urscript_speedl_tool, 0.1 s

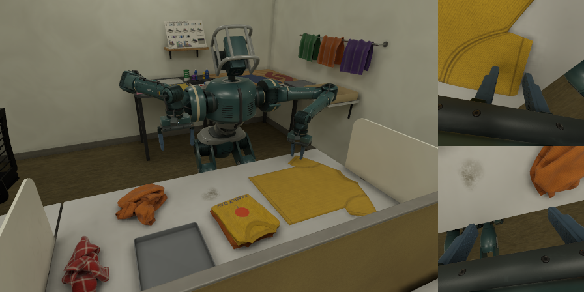R -169 482 950, 0 100 0, -94 0 -35, 110. L 400 670 1193, 0 100 1, -78 -1 62, 38. Base. Camera 706, 0 46 89, 100 0 0

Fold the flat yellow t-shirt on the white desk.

speedl(in_tool([0.000, 0.000, 0.000, 0.00, 0.00, 0.00]), a=5) # right
rq_move(0) # right
speedl(in_tool([-0.002, 0.002, 0.009, 0.00, 0.00, 0.00]), a=5) # left
rq_move(167) # left
set_base([0.000, 0.000, 0.00])
